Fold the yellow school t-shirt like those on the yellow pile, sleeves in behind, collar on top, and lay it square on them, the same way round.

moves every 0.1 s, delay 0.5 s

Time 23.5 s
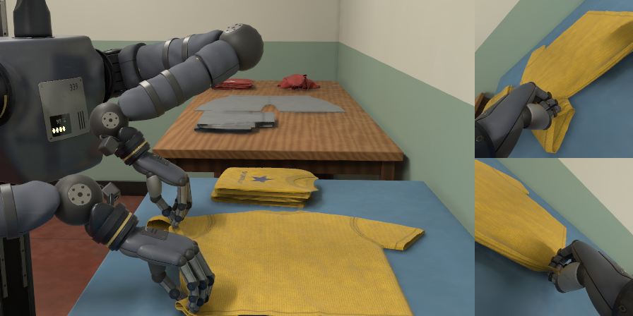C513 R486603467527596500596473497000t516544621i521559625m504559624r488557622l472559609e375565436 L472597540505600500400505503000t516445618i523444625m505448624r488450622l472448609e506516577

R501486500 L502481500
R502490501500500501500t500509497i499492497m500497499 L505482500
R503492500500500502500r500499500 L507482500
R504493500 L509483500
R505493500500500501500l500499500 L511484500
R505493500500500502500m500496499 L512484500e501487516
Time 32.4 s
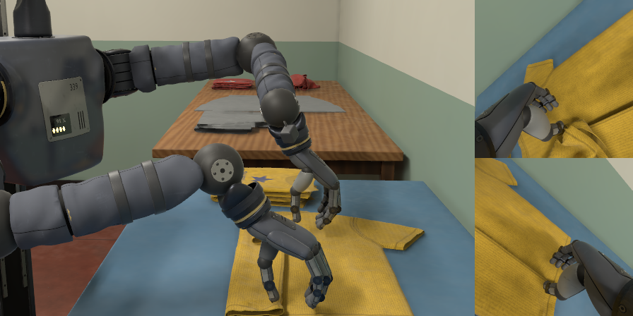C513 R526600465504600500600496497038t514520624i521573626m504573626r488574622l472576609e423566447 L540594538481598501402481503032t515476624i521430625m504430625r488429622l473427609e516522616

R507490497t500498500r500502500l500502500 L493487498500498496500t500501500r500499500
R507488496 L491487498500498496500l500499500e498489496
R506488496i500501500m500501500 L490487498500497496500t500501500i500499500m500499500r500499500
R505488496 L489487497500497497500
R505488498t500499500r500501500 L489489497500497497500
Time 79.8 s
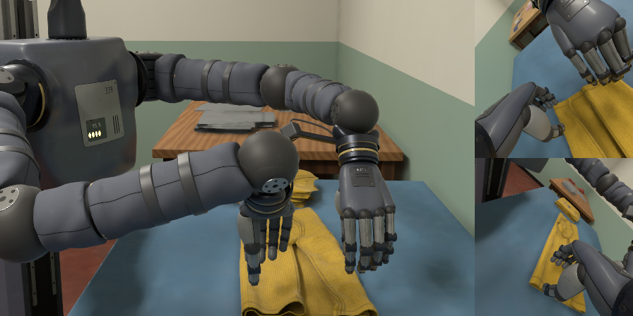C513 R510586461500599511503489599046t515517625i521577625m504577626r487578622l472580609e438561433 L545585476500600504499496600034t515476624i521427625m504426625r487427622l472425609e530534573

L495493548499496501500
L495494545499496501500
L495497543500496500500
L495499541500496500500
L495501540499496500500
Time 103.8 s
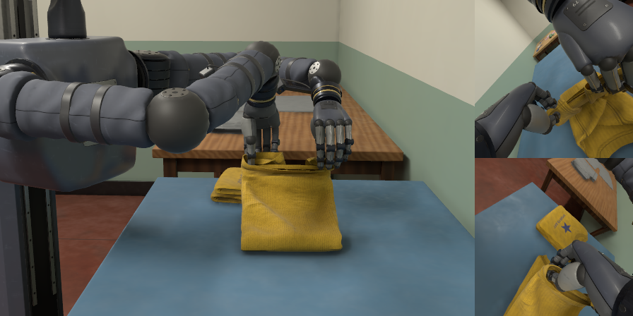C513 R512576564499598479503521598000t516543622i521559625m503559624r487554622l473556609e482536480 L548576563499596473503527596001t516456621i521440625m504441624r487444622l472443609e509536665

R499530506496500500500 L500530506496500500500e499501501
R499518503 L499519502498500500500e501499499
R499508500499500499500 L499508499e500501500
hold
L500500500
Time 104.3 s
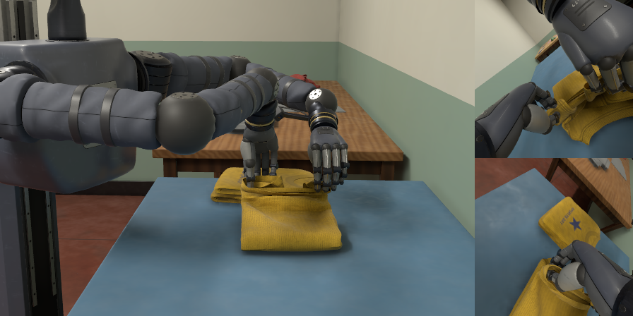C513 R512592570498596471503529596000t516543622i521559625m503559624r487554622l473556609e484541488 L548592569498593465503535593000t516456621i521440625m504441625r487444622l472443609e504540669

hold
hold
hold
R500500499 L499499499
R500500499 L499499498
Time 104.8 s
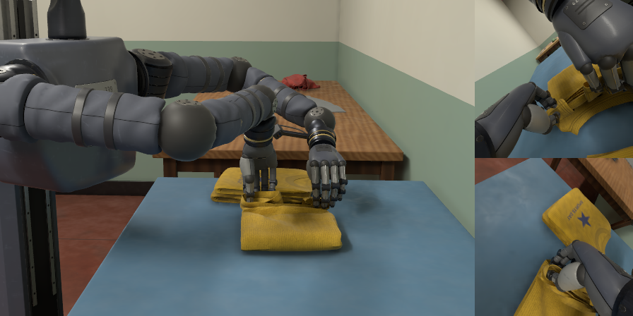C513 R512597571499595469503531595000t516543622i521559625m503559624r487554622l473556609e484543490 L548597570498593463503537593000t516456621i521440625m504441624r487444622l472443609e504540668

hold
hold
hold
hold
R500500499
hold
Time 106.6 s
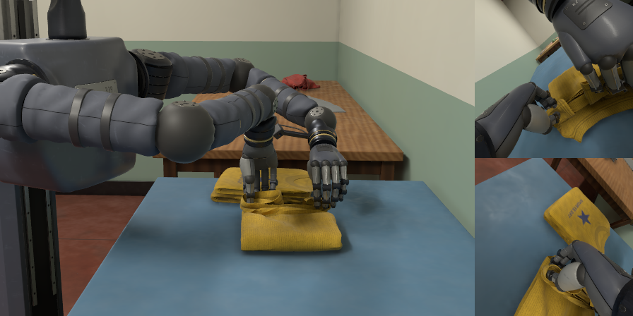C513 R512596568499596472503528596003t516541622i521559625m504559625r487558622l472560609e483543486 L547596566498594465503535594004t516459622i521441625m504440625r487441622l472439609e506540667

R500498503509500500500t500498500i500502500m500502500r500502500l500502500 L500498502510500500500t500501500i500498500m500498500r500498500l500497500
R500499503509500500500t500495500i500505500m500505500r500505500l500505500e496507491 L500498502509500500500t500505500i500495500m500495500r500495500l500494500
R500499504508500500500 L500499503508500500500
R500499505508500499500 L500499504508500500500
R500500507508500500500e497504494 L500499506508500500500
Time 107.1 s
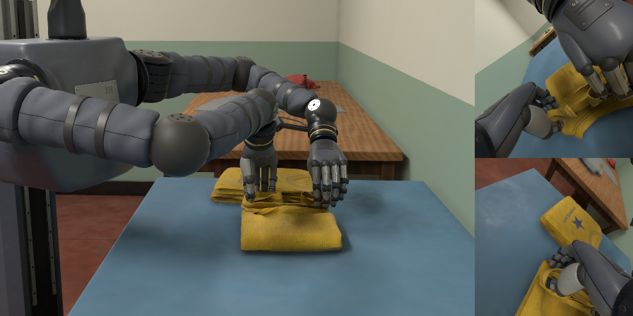C513 R512595570499599487503513599025t515527624i521567625m504567625r487567622l472569609e481548481 L547596568499598480503520598027t515474624i521433626m504432625r487432622l472430609e508539665

R500500507507500500500e499500497 L500499508508500500500
R500499508507500500500e499501498 L500499510509500500500
R500499510507500500500 L500499511509500500500
R500499510506500500500 L500498511508500499500
R500499509506500500500 L500499510507500499500
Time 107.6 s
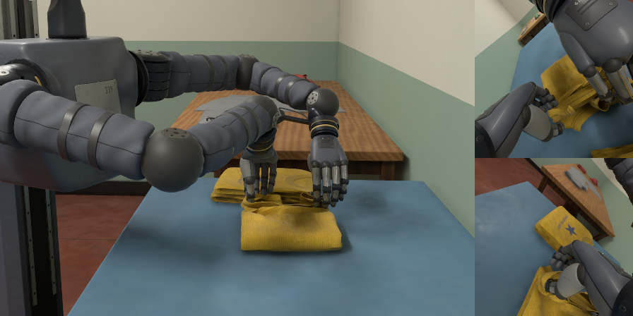C513 R512595573500600501503499600033t515523624i521571625m504571625r487571622l472573609e479552477 L548595570499600494503506600035t515478624i521429626m504429625r487428622l472426609e510538663

R500500508505500500500 L500498509506500500500
R500499505504500500500 L500498506504500500500
R500498504t500496500i500503500m500504500r500504500l500504500 L500498504503500500500t500502500i500497500m500497500r500497500l500497500
R500496501500501500500 L500496502
R500493499499502500500i500503500r500504500 L500493499t500503500i500497500m500497500r500497500
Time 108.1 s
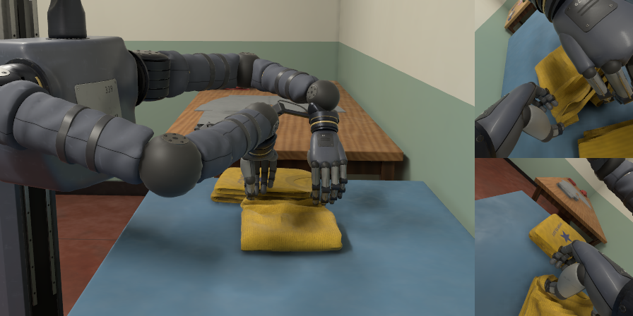C513 R512595579500599513503487599033t515523624i521571625m504571625r487571622l472573609e479555477 L548595577500600509503491600035t515478624i521429626m504429625r487428622l472426609e511536663

R500490497498502499500t500496500i500504500m500504500r500504500l500504500 L500490497500501500500t500504500i500496500m500496500r500496500l500497500
R500488496497503500500m500503500 L500488496r500497500
R500487496496504500500e504479497 L500487496500501500500
R500487495496505500500e504477497 L500488495500501500500
R500488493496506501500e502479495 L500489493500501500500
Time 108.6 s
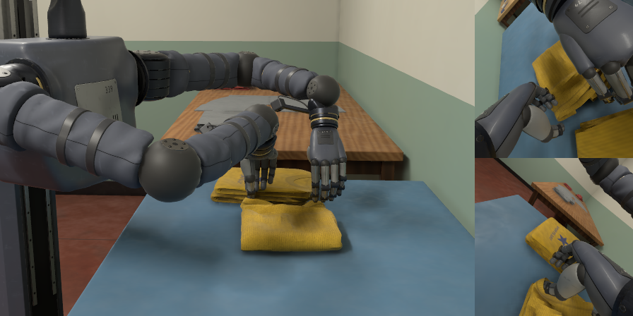C513 R512593580500599516504484599040t515520624i521574625m504574625r487575622l472577609e479555478 L548593579500599514503486599040t515480624i521426626m504426625r487425622l472423609e511536663

R500489490496508501500 L500489490500501500500
R500489487496511501500 L500489487500502500500
R500489485496514501500 L500489485
R500490485496514501500 L500490484500501500500
R500491485497513501500 L500491484500501500500
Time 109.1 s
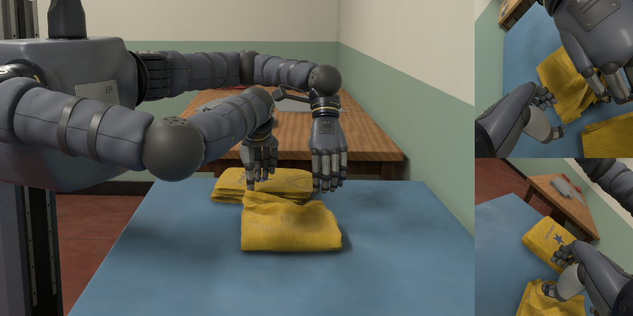C513 R512586577501600509512491599045t514517624i521577625m504577625r487578622l472580609e480545476 L548586576501599514505486599046t514483624i521423626m504422625r487422622l472421609e512535661

R500493487497512501500 L500493487500501500500
R500495491498509501500 L499495490
R500497496499505500500
R500499499 L500499498
hold
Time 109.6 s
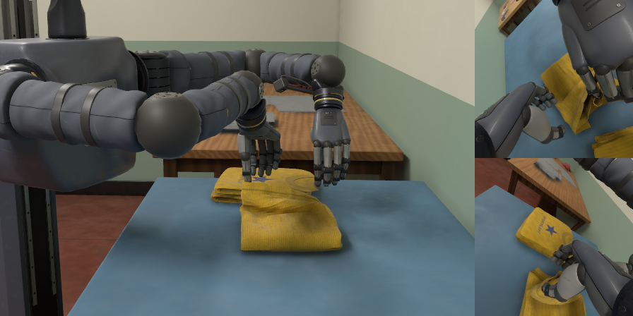C513 R512580569500600502538498593046t514517624i521577625m504577625r487578622l472580609e479536470 L548580567501599514508486599046t514483624i521423626m504422625r487422622l472421609e517533656

L500500500
hold
R500500500
hold
L500501501
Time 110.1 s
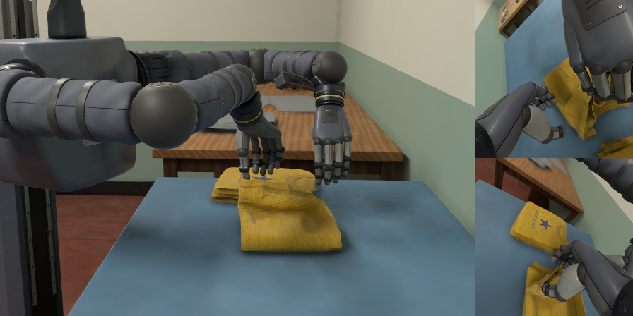C513 R512580567500600500544500590045t514517624i521577625m504577625r487578622l472580609e478533468 L548579565501599514508486599046t514483624i521423626m504422625r487422622l472421609e519533653

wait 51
R500501504500499500500
R500503510500498500500
R500505514500497500500
R500507516500497500500
R500507516500496500500
R500508515500496500500
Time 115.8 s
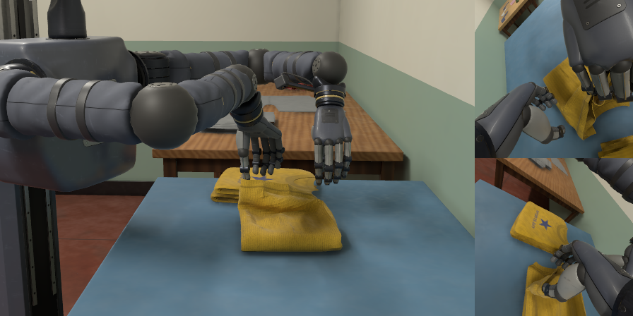C513 R513580567500600500544500590045t514517624i521577625m504577625r487578622l472580609e478534469 L548580566501599514508486599046t514483624i521423626m504422625r487422622l472421609e519533654

R500509514500496500500
R500511513501496499500
R500512512502496499500
R500513511503496499500e501509506
R500511510503496499500
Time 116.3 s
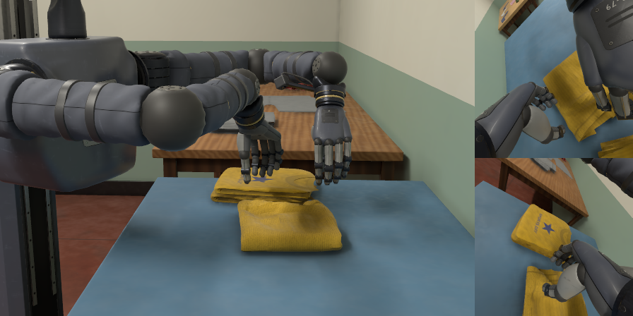C513 R513583575500600500538500593046t514517624i521577625m504577625r487578622l472580609e481536476 L548580566501599514508486599046t514483624i521423626m504422625r487422622l472421609e519533654

R499508510503497499500
R499505511503499499500
R500503510503500499500
R500502510503500499500
R500502510504500499500
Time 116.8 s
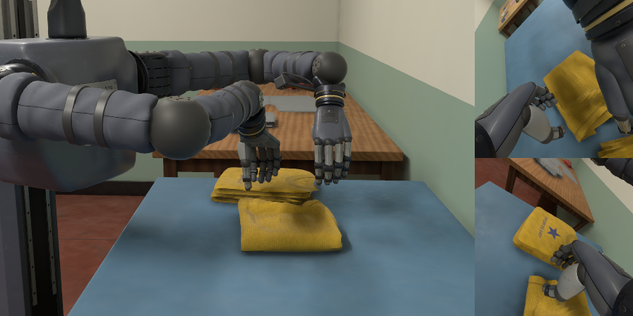C513 R513589582501600503531497595046t514517624i521577625m504577625r487578622l472580609e482541481 L548580566501599514508486599046t514483624i521423626m504422625r487422622l472421609e519533654

R500502509504500499500
R500501509503500499500
R501500508502500499500
R501499507
R501495507500502500500
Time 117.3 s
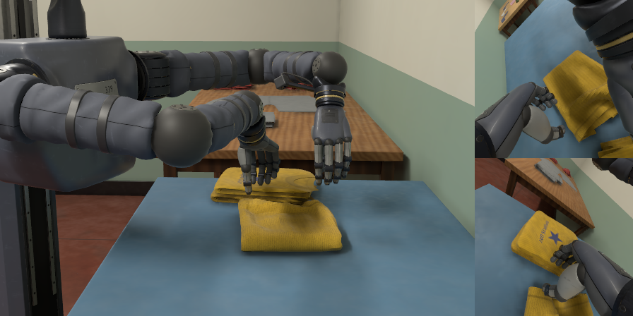C513 R513592588503599510529490595046t514517624i521577625m504577625r487578622l472580609e483545484 L548580566501599514508486599046t514483624i521423626m504422625r487422622l472421609e519533654

R500491506499503501500
R501485506497505501500
R502481505496507501500
R502481504497506501500
R501485503498505501500
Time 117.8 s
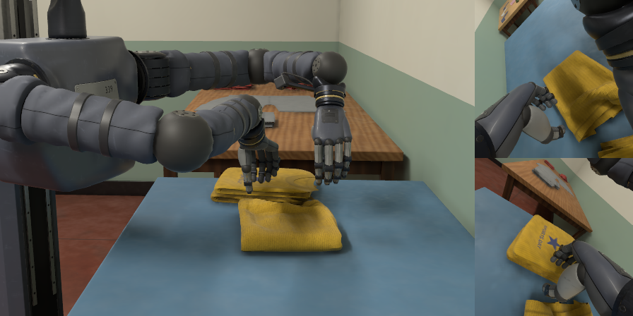C513 R514591593504599513530487595046t514517624i521577625m504577625r487578622l472580609e483546487 L548580566501599514508486599046t514483624i521423626m504422625r487422622l472421609e519533654

R500492502498503500500
R500497500499501500500
R500500499
hold
hold
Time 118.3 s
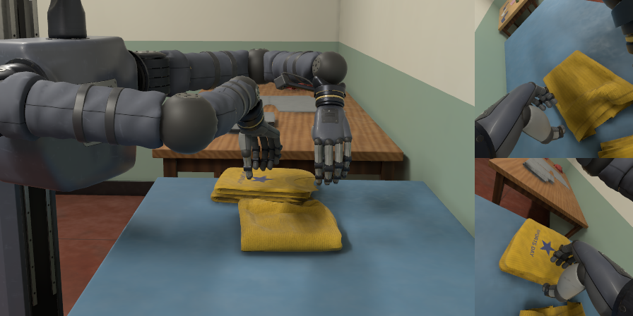C513 R514583595502600508539492592046t514517624i521577625m504577625r487578622l472580609e485539491 L548580566501599514508486599046t514483624i521423626m504422625r487422622l472421609e519533654

hold
R499499498500503500500t501498500i500502500m500502500r500502500l500502500 L501499495500502501500t501502500i500498500m500498500r500498500l500497500
R498498495499506500500e500492497 L503499489501503502500
R497497492499508500500e500489495 L504499484501504502500e512496483
R496496491499510501500t500499500 L504499481502504502500t500501500
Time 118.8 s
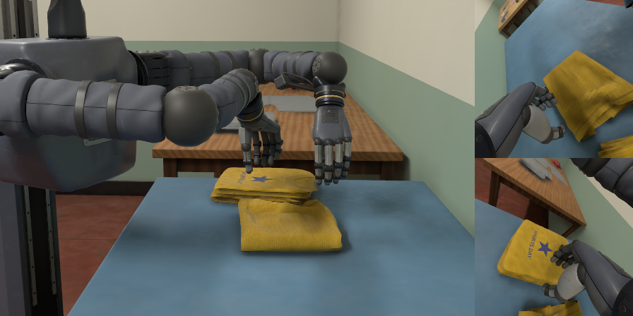C513 R514582595502600506540493591046t514517624i521577625m504577625r487578622l472580609e485538492 L548580566501599514508486599046t514483624i521423626m504422625r487422622l472421609e519533654

R496496490499512501500 L505498480502504502500
R496497488498513501500 L505499479502505503500
R496497487498514501500 L506499477501505503500
R496496486498514501500 L506499477502505503500
R496496485499515501500 L505499478502505502500
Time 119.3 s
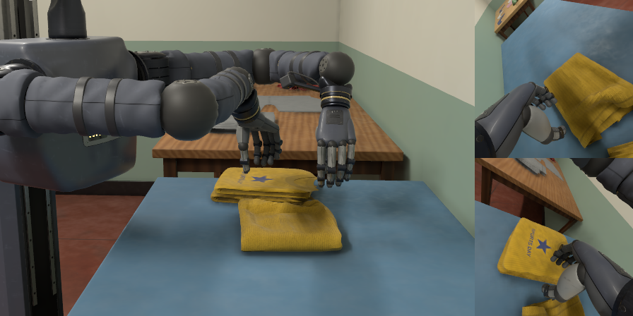C513 R513581592502600505551495586049t515515624i521579625m504579626r487580622l472582609e485534490 L549579560499599516514485598049t515485624i521421626m504421625r487420622l472418609e524532647

R497497485499515501500 L504499478501505502500
R498497485499515501500 L504499479501504502500
R498498485499515502500 L504499481501503502500
R499498485499515502500 L503499485501502502500
R499498484499515501500e498491495 L501500487501502502500
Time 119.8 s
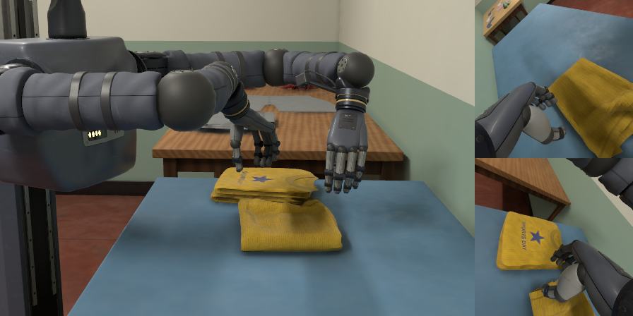C513 R511579584501600502574498567049t515515624i521579625m504579626r487580622l472582609e484530486 L552579547495598520525482595050t515485624i521421626m504421625r487420622l472418609e531532632

R500499482499515501500 L500500490e503495487
R500499481499515502500 L500500492e502494491
R500499480499516502500 L499500492500500500500e502499492
R500500479499516502500 L499502492501500501500e501501492
R501499478499517502500 L499502492e501501493
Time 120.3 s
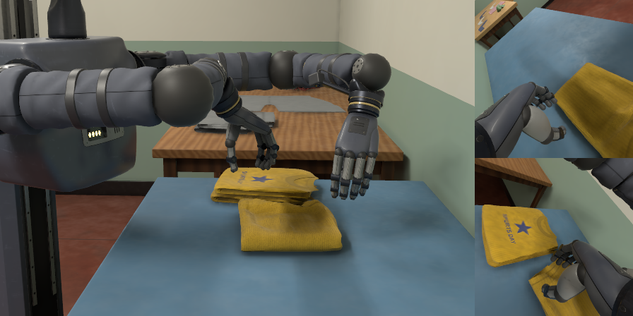C513 R510578576499600501589500546049t515515624i521579625m504579626r487580622l472582609e483527483 L554579538492597522530481594050t515485624i521421626m504421625r487420622l472418609e534533620

R500499478499517502500 L498502493e501503494
R500498478500517502500 L498502493500500501500e501500493
R500500478500517502500 L498503493
R501499478499517502500 L498502493
R501499478499517502500 L498503493501500501500
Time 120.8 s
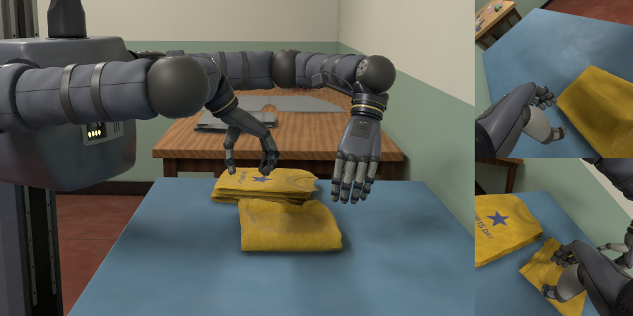C513 R510578565496600500598504517049t515515624i521579625m504579626r487580622l472582609e482525479 L553579534491597523531481593050t515485624i521421626m504421625r487420622l472418609e535532615

R500499480500516502500 L497504493
R500500480500516502500 L497504493
R501500481500516502500 L497504494
R501500483500516502500 L497504495
R501501484500515501500 L497504495500501501500
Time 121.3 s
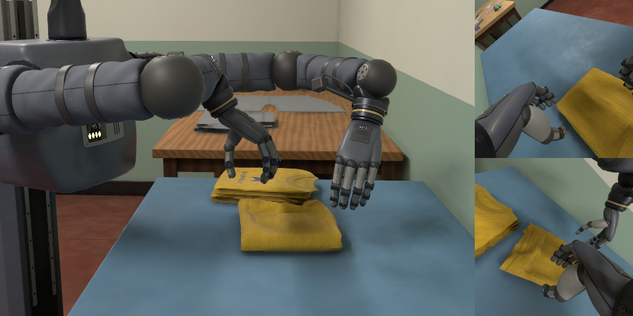C513 R510577552492600502598508482049t515515624i521579625m504579626r487580622l472582609e480524475 L552581530489596524531480593050t515485624i521421626m504421625r487420622l472418609e535532612

R501502484500515501500e498493497 L497504495
R501503484501516501500e497487496 L497504495
R501504484503517500500e496493493 L497504495
R501507484503518499500e497501493 L497504496
R502507483503518498500e496498492 L497504496500500501500
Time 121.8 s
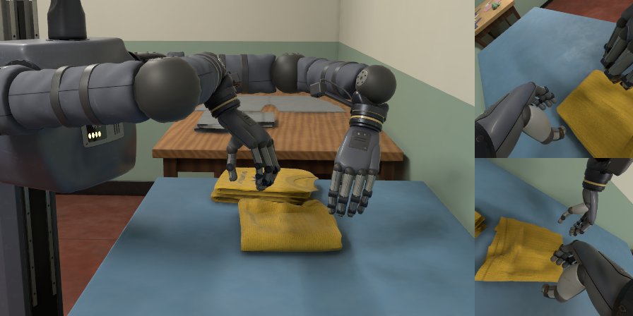C513 R510577542490599506588511454049t515515624i521579625m504579626r487580622l472582609e479525472 L550583527488596524532480593050t515485624i521421626m504421625r487420622l472418609e536533609

R502508484504517498500e495493492 L497504496
R501508485504517498500e496497493 L497504496
R501509486504517498500 L497503497
R501509487504516498500 L497504497
R501509487503514498500 L498504498
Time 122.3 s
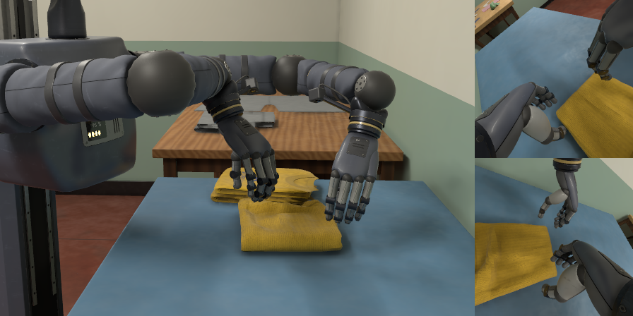C513 R511580535494599513571513431049t515515624i521579625m504579626r487580622l472582609e477522468 L549585525488596524532481593050t515485624i521421626m504421625r487420622l472418609e536534607

R501509488503513498500 L498503498501500500500
R501508491503512498500 L498502499
R501506492502510498500 L498502499
R500505494502508499500 L498502499
R500504496502506499500 L498502499
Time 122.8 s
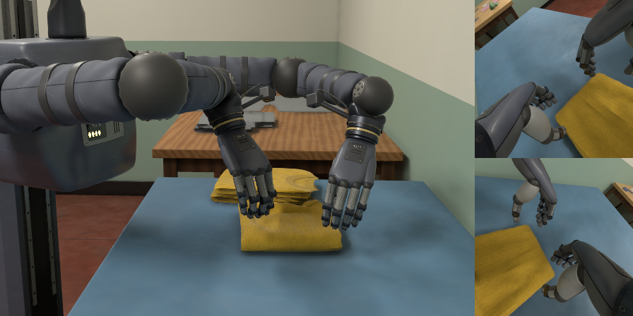C513 R512585527503598521547517413049t515515624i521579625m504579626r487580622l472582609e475524463 L548587523488596524532481593050t515485624i521421626m504421625r487420622l472418609e536535606

hold
hold
R500500500
hold
R500501500
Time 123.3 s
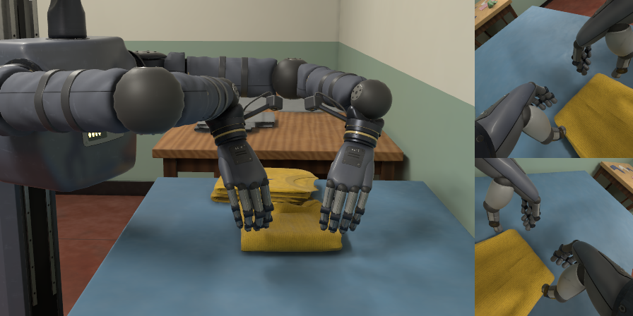C513 R513588523510597524532520407049t515515624i521579625m504579626r487580622l472582609e474528461 L547588522488596525532480593050t515485624i521421626m504421625r487420622l472418609e536536605

R500503500 L500502500
R500505501 L500506500
R500508501 L500509500
R500510500 L499510500
R499512500 L499511500
R499512500 L500512500
R500512500e501503502 L500512500
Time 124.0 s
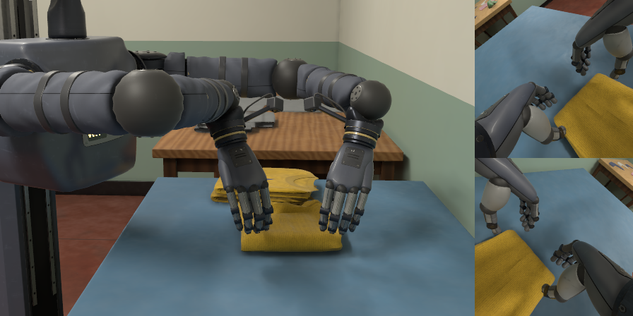C513 R513589523510596524532520407049t515515624i521579625m504579626r487580622l472582609e474529461 L547589522488596525532480593050t515485624i521421626m504421625r487420622l472418609e536536605

R500512500 L500512500
R500511500 L500511500
R500509500 L500509500
R500508500 L500508500
R500506500t500501500r500497500l500497500 L500506500t500499500r500503500l500503500
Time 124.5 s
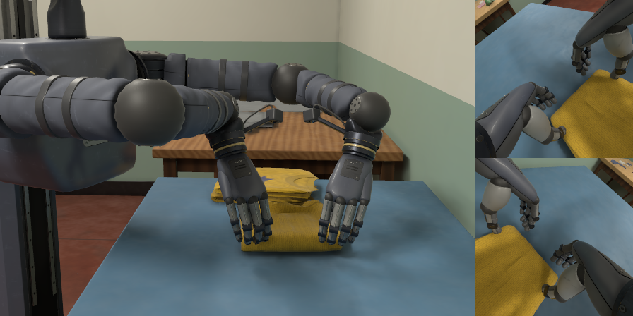C513 R513596523511596524532520407049t515515624i521579625m504579626r487580622l472582609e474532461 L547596522488596525532480593050t515485624i521421626m504421625r487420622l472418609e536540605

R500503500501500500500t500507500i500497500m500498500r500494500l500494500 L500503501501500501500t500493499i500504499m500502499r500506500l500507500
R500501501t501515498i500493499m500496499 Lt501485498i500508499m500504499
R500501502502500500500t501522496i499489499m500494499r500496500l500496500 L500501502502500500500t501478496i500511498m500506499
R500501502503500500500t501519496i499489499m500493499r500496500l500496500 L500501502503500500500t501482496i500510498m500506499r500503500l501503500
R500500501504500500500t501518495i500488498m500492499r500495500l500495500 L500501502504500500500t501483495i500510498m500508499r500505500l501505500e500494496
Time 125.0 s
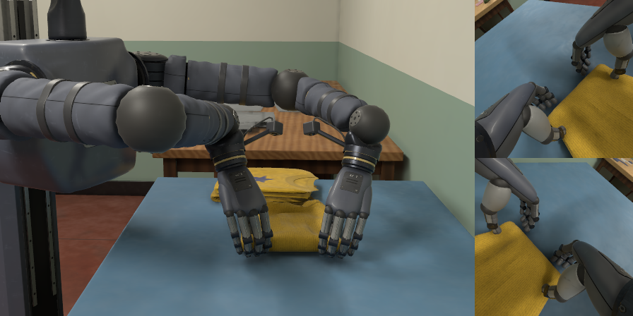C513 R513601523510596524532520407049t515515624i521579625m504579625r487580622l472582609e475534462 L547601522488596525532480593050t515485624i521421626m504421625r487420622l472418609e535542605

R500500501504500500500t500506499i500494499r500494500l500494500 L500501501504500500500t501488496i499509498m500508499r500506500l500506500
R500500501504500500500t499498501i500498500m500496500r500494500l500494500 L500501501504500500500t501491497i499508499r500505500l500505500
R500501501504500500500m500497501r500495500l500495500 L500501502504500500500t500494499i500506500m500505500r500505500l500504500
R500500501504500500500i500498500r500496500l500496500 L500500502504500500500i500506499m500504500r500504500l500504500
R500500501504500500500t500501500i500497500m500498500r500497500 L500500501504500500500t500494499i500507499m500504500r500504500l500504500
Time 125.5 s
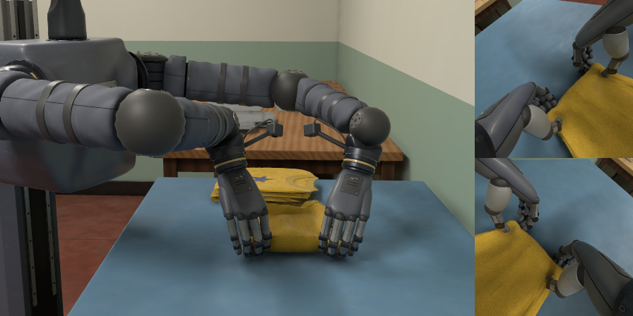C513 R513601524511595528532524408016t517538621i521566624m504571624r487571622l472573609e474535460 L546601523487595529532476592016t516462620i521434623m504429624r487429621l473427609e536541603

R500501501504500500500t500506499i500495499m500497499l501498500 L500501501504500500500t500496499i500506499m500504500r500504500l500505500
R499501502504500500500t500507498i500495499m500496499r500498500l501498500 L500501501504500500500t499503502i500502500m500501501
R499501502504500500500t500508498i500494499r500498500l500498500 L500500501505500500500m500501501r500503500l500503500
R500501501504500500500t500502500i500497500m500498500r500498500l500498500 L501501502505500500500t499503501i500502500l500502500
R500500500503500500500r500498500l500498500 L501501501t499503501i500501500r500502500l500502500
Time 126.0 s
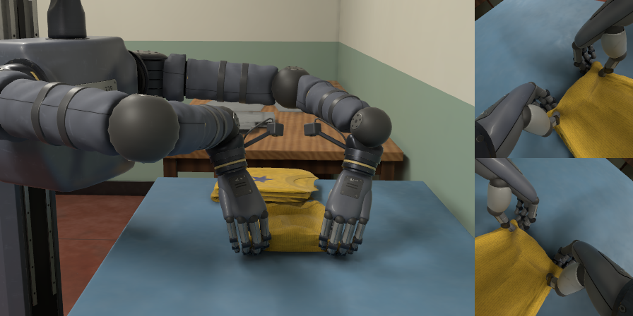C513 R513601525511593535532531410014t516536622i521564624m504566625r487564622l472566610e472537457 L546601524487592536532470590004t517457620i521439624m504436624r487436621l472434609e536540600

Rt500504499i500496499m500497500l500498500 Lt499504501r500502500
Rt499502500i500497499m500498500r500498500l500498500 Lt499504502i500499501
Rt499503500m500498500 Lt499501501i500501500
Rt499505499i500496499m500498500l500499500 Lt500496499i500503499m500501499
Rt500506498i500495499m500497499r500499500l500499500 Lt500493498i500505499m500502500r500501500l500501500
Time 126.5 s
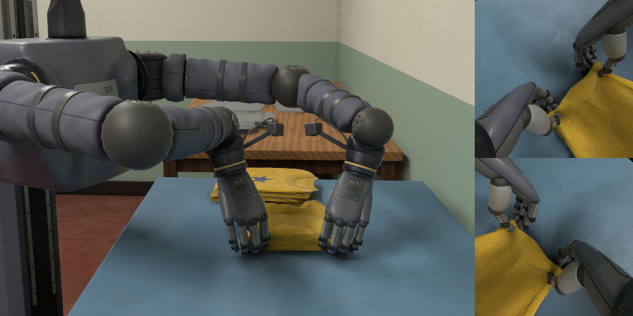C513 R513601526511590541532536412009t517538622i521562625m504563624r487561622l472563610e470538455 L547601525487590543532463587007t517460621i521439624m504438625r487440621l472439609e535539597

Rt500507498i500494499r500498500l500498500
Rm500497499 Lm500502500
Rt499508497i499494498 Lt500495499i500504499r500501500l500501500
Rt500509497i499493498m500496499r500498500l500499500 Lm500502500
Lr500501500l500502500
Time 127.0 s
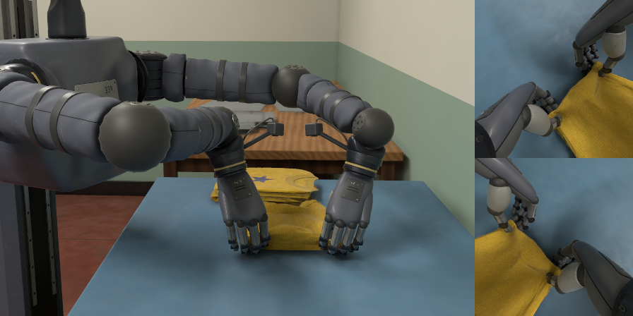C513 R513601526511590542532537413008t517539623i521561625m504561625r487559622l472560610e470538455 L547601525487590543532463587007t517461622i521441625m504439624r487442621l472440609e535539597

Rt500510497 Lt499494498i499504499m500503499r500501500
Rt500511496i500492498 Li499505499r500502500
Rm501496499l500499500
Rt500512496i500491497 Lt500494498
Ri499491497r500499500 Ll500501500
Rt500513495i499490497m500495499
Rt500514495l500499500
Rt500515494i500489496m500495498r500499499 Lt500493498
Rt500516494m500495498r500498499
R500501501i500488496l500499500
Rt500517493i499488496m500495498 Lm500503500r500501500
Li500505498
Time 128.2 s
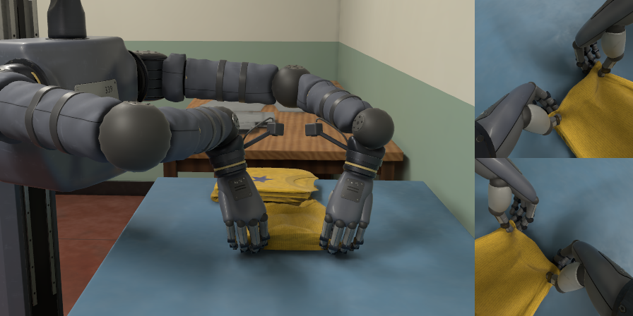C513 R513601526511590542532537413005t517539623i521560625m504559625r487555622l472556609e470538455 L547601525487590543532463587004t516460623i520441625m504441625r487445622l472444609e535539597

R500501500t500518493m501494498 Li500506498m500503499l500501500
Ri499487496 Lt500493498r500501500
Rt501519492
R500499501t501521491i499485495m500493497r500499500l501499500 L500499501
R500496501t501522490 L500496501
R500493502499500500500i500485494r500498500 L500493502499500500500
R500490503m501493497 L500490503t500492497m500503499
R500487504499500500500 L501487504498500500500
R501485504498500500500 L501484504
R501483504498500500500 L500483504498500500500
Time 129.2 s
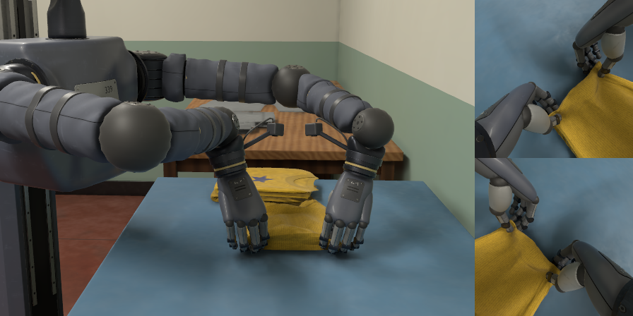C513 R513601526511590542532537413004t517539623i520560626m504558625r487554621l472555610e470538455 L547601525487590543532463587004t516460623i521442625m504442625r487446622l472445609e535539597

R500483504498500500500 L500482504498500500500
R500483505497500500500e505484509 L501482505497500500500e501491509
R501482505497500500500e505484509 L501482504497500500500e499489509
R501482505497500500500 L501482505497500500500
R501482504497500500500 L501482505497500500500
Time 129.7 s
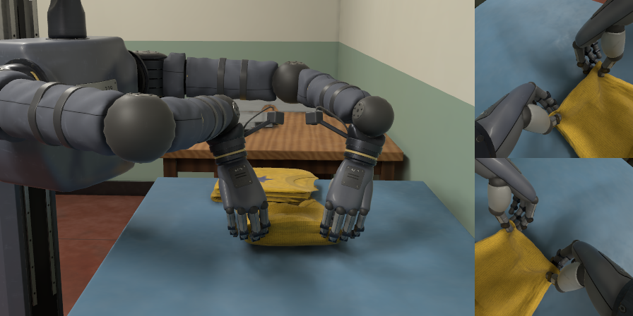C513 R513594528511591539532534412004t518540623i522559626m505558625r487553622l473555609e472534458 L547594527488591540532465588003t516460623i521442625m504442625r487446622l472445609e536536601

R502481505497500500500 L502481505497500500500
R502479506496500500500 L502480506496499500500
R502478506495499500500e504479514 L502478507495499500500
R503477506495499500500e502470516 L503477507495499500500
R503477506495499500500e500466517 L504476507495499500500
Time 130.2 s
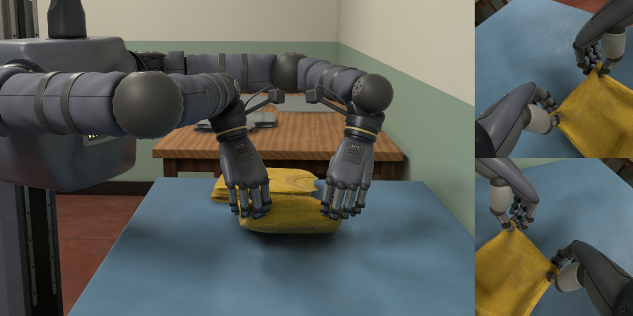C513 R514584530511593534531529410004t518540623i522559626m505558625r487553622l473555609e474527462 L547584529488593535532471590003t516460623i521442625m504442625r487446622l472445609e536531607

R503477506495499500500e498466518 L504477507495499501500
R504477505495499500500e497470517 L504478506495499501500
R505477504495499500500 L504478505495499500500
R504479503495499500500 L504479504495499500500
R504480502496499500500 L504480503496499500500
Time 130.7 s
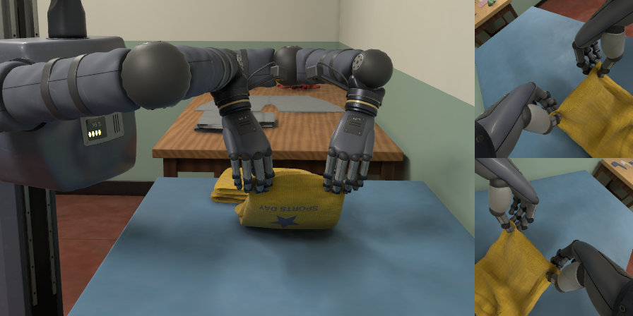C513 R515573533510596527532522408004t518540623i522560626m505558625r487553622l473555609e476514469 L549573532487595527531478592003t516460623i521442625m504442625r487446622l472445609e535528613

R505481501496499500500 L505481503497499500500
R505482499497498500500 L505482501497499500500
R506483498497498500500e495487504 L506483501497498500500
R507483497497498499500e492481506 L507483500497497500500e499491501
R509482497497497499500e492480506 L509482500497497500500
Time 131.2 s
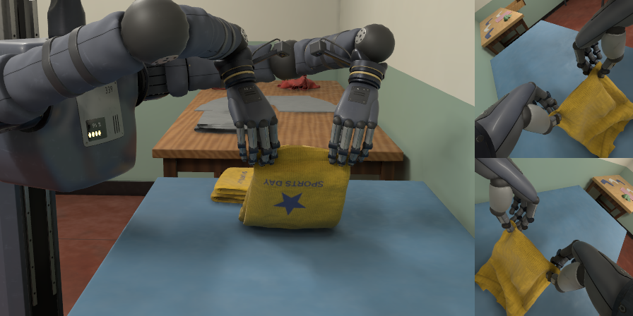C513 R517561535510598518534513407004t518540623i522560626m505558625r487553622l473555609e475503477 L551561535486597518529487595003t516460623i521442625m504442625r487446622l472445609e534526618

R509481496497497500500e494486504 L509481500498497499500
R510482495498497500500t500521491 L509482500498496499500
R510483495498496500500 L510483499497496500500
R510483495498496499500 L510484499497496500500
R510484495498496499500 L509485499498497500500
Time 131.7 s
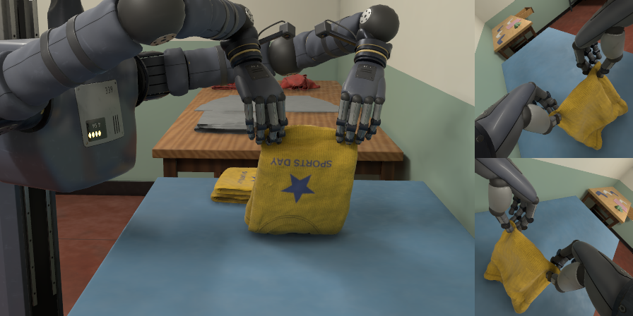C513 R521551534509599511538507408004t518540623i522560626m505558625r487553622l473555609e472495480 L555551535486598511525493597003t516460623i521442625m504442625r487446622l472445609e534522618

R509486495498496499500 L509486500499497500500
R509487495498497500500 L509487500499496499500
R508489495498497500500 L508488499498496499500
R507490496498497499500 L507490499498497500500
R506492497499498499500 L505492499499498500500
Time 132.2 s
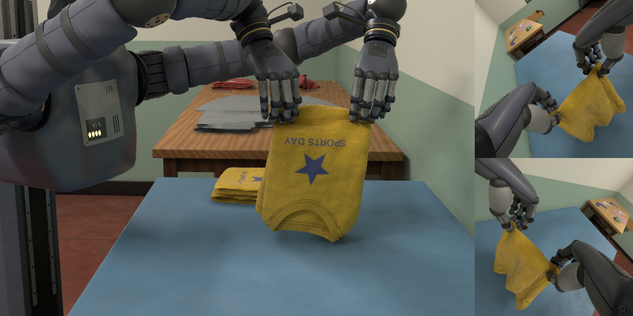C513 R527542531509599508544504410004t518540623i522560626m505558625r487553622l473555609e470491480 L560542534486599506519497598003t516460623i521442625m504442625r487446622l472445609e533519617

R505495497500498500500 L504494499
R503497498 L503496500500499500500
hold
hold
hold
